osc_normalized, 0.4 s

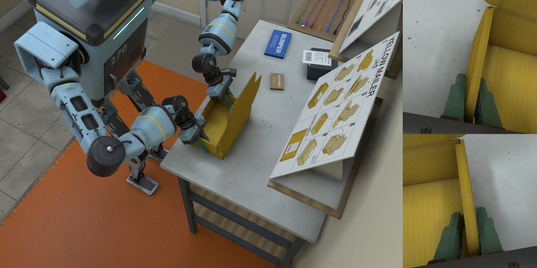R 486 -116 849, 59 -4 -80, 3 -100 7, 19. L 482 104 856, 59 -1 -81, 1 -100 1, 12. Base. Camera 824 -667 1951, -29 45 -84, 87 49 -4

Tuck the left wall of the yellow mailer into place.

[0.000, 0.000, 0.000, 0.000, 0.000, 0.000, 0.65, 0.001, 0.002, 0.001, 0.000, 0.000, 0.000, 0.86, 0.000, 0.000, 0.000]
